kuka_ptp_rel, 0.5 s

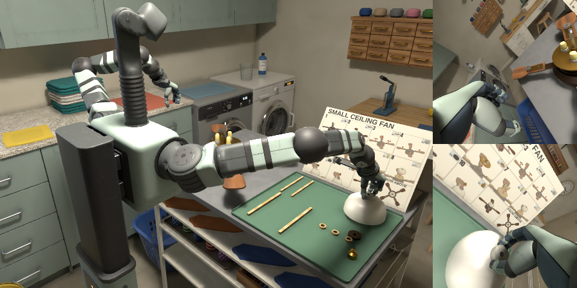R joints 118 51 38 66 37 -8 -54, 617 -478 95, 0 0 -100, 97 -24 0, 25, tips 13 18 104, 20 54 105, 6 56 105, -8 35 48. L joints 170 62 44 123 79 -9 -28, 427 329 283, 0 0 -100, -99 -17 0, 48, tips 13 -9 104, 17 -70 106, 4 -70 105, -10 -71 103. Torso joints 726. Base. Camera -389 -785 712, 63 65 -42, 71 -70 -1

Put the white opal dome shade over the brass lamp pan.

R: PTP_REL {A1 9.63, A2 -3.19, A3 1.91, A4 14.39, A5 5.09, A6 0.92, A7 1.50}
R: GRIP(9.9)
L: PTP_REL {A1 -0.10, A2 -0.17, A3 0.04, A4 -0.09, A5 -0.08, A6 -0.04, A7 0.05}
L: GRIP(48.2)
